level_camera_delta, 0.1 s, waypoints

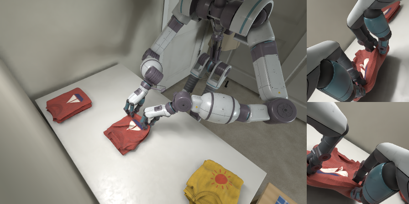R -80 763 620, -19 97 -17, -73 -26 -63, 3, tips 22 44 153, 32 68 155, 6 67 155. L 10 763 540, -23 97 -9, 97 24 10, 0, tips 22 -44 154, 32 -63 155, 6 -66 155. Base. Camera 841, 4 73 68, 100 -5 0

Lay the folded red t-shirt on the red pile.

R499492499499500501497t503528489i498481492m501491496 L499493499498500501499t502469488i496519492m500511494 B500500500
